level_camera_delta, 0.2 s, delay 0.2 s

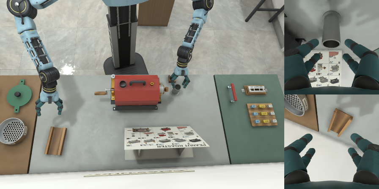R -415 1004 267, -20 80 -57, 91 36 18, 79, tips 18 -48 131, 19 47 131, -19 47 131, -19 -47 131. L 318 1100 482, 2 82 -57, 100 0 4, 53, tips 19 35 131, 19 -34 131, -19 -35 131, -19 35 131. Base. Camera 2026, 7 93 35, 100 -8 0

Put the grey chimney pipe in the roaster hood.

R500500500500500500499t500500499i500500500m500501499r500500500 L500527480500500500501t500500500i500499500m500499500r500500500 B500500500
